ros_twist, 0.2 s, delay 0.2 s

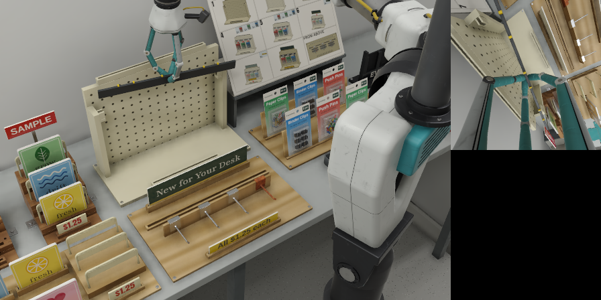R 634 -126 281, 9 -2 -100, -23 97 -4, 1, tips 0 -6 198, 8 6 200, -5 0 198. Base. Camera -210 652 1048, 48 -57 -66, -76 -65 0

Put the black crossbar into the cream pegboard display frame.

twist: {linear: {x: 0.004, y: -0.002, z: -0.001}, angular: {x: 0.00, y: 0.00, z: 0.00}}
gripper: {position: 0.008}
thumb: {thumb_x: 0.000, thumb_y: 0.000, thumb_z: 0.000}
index: {index_x: 0.000, index_y: 0.000, index_z: 0.000}
middle: {middle_x: 0.000, middle_y: 0.000, middle_z: 0.000}
cmd_vel: {linear: {x: 0.000, y: 0.000}, angular: {z: 0.00}}
